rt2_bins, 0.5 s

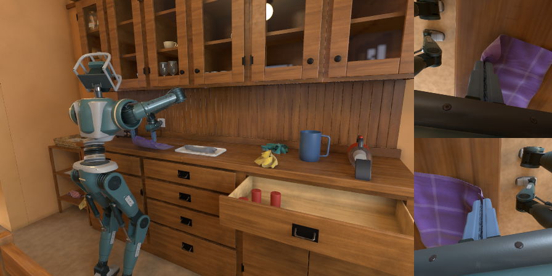R 343 -123 274, 9 -1 -100, -98 -19 -9, 2. L 364 116 274, 9 -1 -100, 99 -7 9, 2. Base. Camera -851 -1266 599, 85 50 -20, 50 -87 -3

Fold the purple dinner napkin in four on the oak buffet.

0 111 129 113 130 145 128 248 111 129 113 129 144 128 248 128 128 128
